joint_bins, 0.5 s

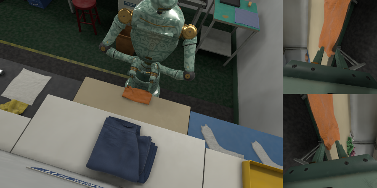R joints 36 32 -93 117 0 -106 38, 396 -94 27, 88 1 -48, 48 0 88, 36. L joints 55 25 -114 116 20 -120 62, 392 82 24, 87 0 -49, -49 0 -87, 37. Torso joints 343. Base. Camera 1065 72 1198, -46 -3 -89, -26 96 10

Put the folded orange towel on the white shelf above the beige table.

127 128 121 124 118 126 136 115 123 127 124 125 119 123 134 116 128 128 128 128
